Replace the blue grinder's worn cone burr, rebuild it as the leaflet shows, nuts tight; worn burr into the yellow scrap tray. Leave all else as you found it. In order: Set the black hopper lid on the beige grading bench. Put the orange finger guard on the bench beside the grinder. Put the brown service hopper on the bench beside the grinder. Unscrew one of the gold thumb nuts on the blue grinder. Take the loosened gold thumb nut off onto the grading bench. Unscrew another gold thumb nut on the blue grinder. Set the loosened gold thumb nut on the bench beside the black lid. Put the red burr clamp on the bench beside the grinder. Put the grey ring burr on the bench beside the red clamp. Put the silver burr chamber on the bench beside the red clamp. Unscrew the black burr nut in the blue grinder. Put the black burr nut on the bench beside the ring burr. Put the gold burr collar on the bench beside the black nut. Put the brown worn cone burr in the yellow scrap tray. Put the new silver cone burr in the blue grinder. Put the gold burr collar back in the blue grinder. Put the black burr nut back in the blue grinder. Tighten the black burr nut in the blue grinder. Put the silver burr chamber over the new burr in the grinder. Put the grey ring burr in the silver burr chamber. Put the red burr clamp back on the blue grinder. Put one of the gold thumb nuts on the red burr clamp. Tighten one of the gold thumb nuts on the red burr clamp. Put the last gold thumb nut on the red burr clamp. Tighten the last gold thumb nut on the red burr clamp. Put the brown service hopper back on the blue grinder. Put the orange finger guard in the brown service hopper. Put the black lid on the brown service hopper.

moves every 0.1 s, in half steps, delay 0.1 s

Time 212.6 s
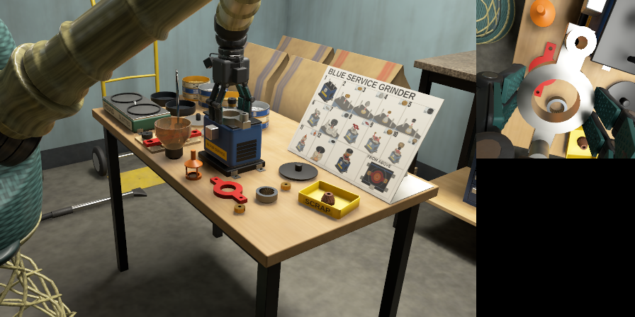C524 R496590543500600500582500557078e501487432

R501464622e488488611
R502496620
R502516608
R501524577
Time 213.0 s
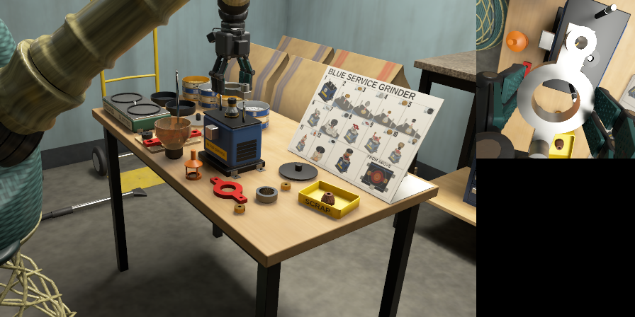C524 R497581567500600499582501557078e498484455

R500520545
R500512517
hold
R500500500
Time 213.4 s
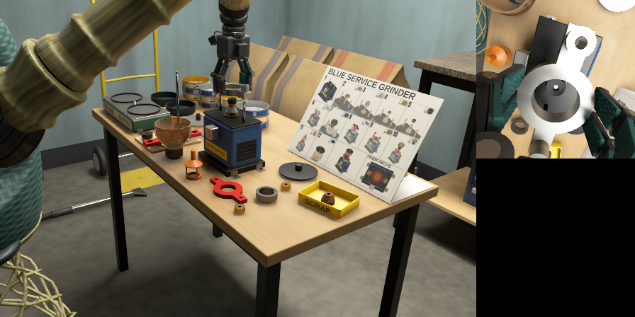C524 R497585579500600499582500557078e497486467

hold
R500500500
R498506499
R496514500
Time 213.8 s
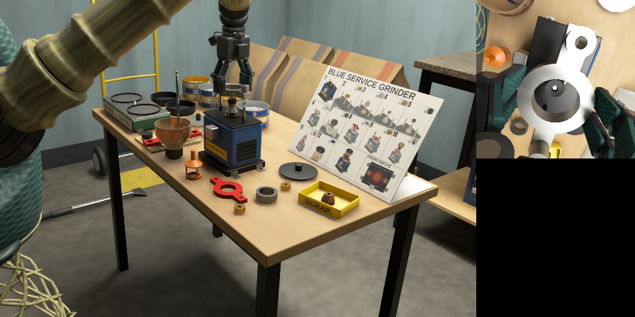C524 R497585579500600500582500557078e497486467

R497518501
R499516502e508512501
Re509510499
hold
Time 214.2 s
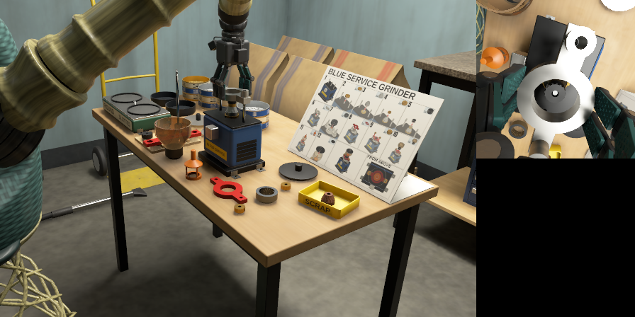C524 R497589579500600500582500557078e498487468

R498498499
hold
R500500500
R500512500
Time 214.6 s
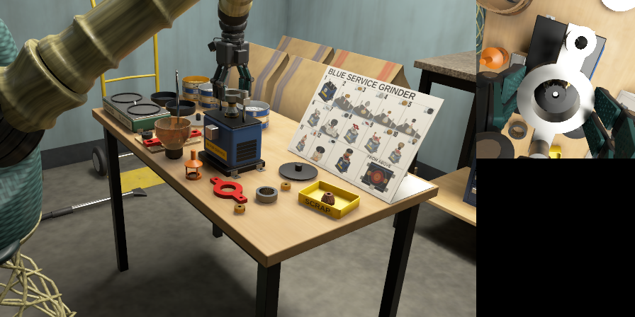C524 R497589579500600500582500557078e499488468

R498524499
R498536499
R500538500
R499540502
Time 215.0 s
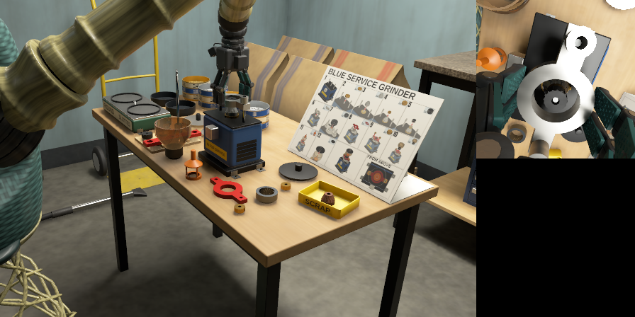C524 R497594579500600500582500557078e499489469

R497536501
R498528499
R498520499
hold
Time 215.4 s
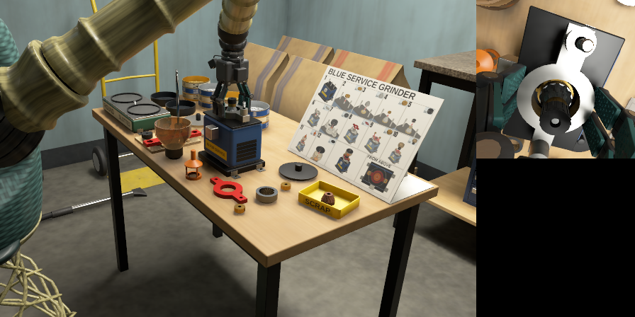C524 R497603579500600500582500557078e500492472

hold
hold
hold
R500498500
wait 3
R499500502500500500518
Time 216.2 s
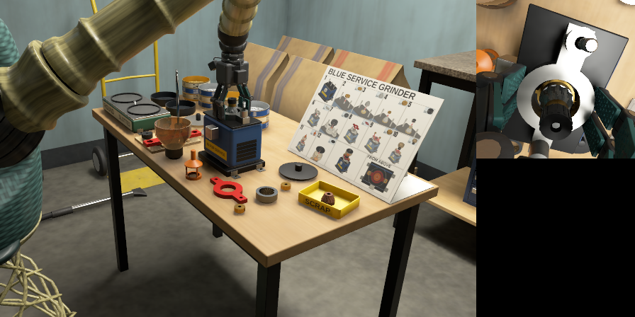C524 R497603579500600500582500557078e500492472

hold
hold
hold
R498492499500498500500
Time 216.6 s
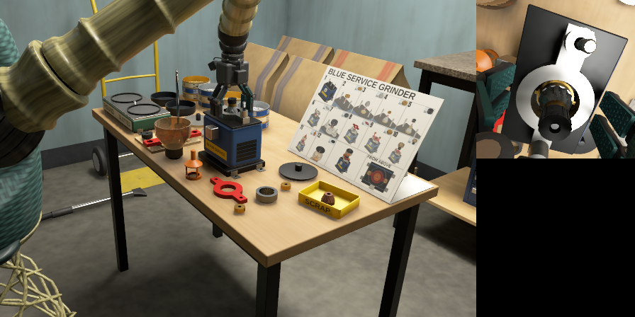C524 R497603579500600500582500557096e500492472

R499476497500494500500
R504454491500486500500
R513428471500472500500
R523414445500460500490e513490415
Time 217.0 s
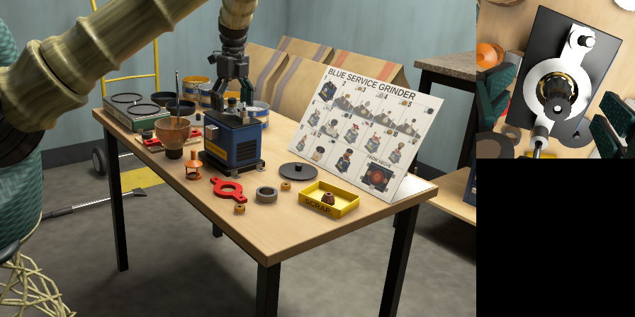C524 R497596578500600500577500564096e500490469

R536424415500454500500e522504389
R546448395499452502484e523514376
R551478382497454501500e523526370
R549504380498456499495e524538374
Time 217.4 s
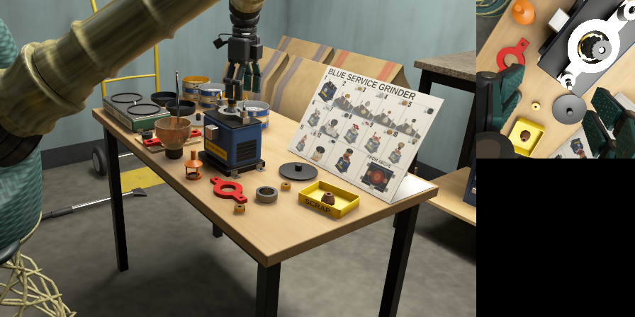C524 R506582559500600501551499586080e503490446

R550532384498458499500e523550382
R546560394498460499500e522560397
R539586408497464501500e521566416
R533604425497466501500e521566438
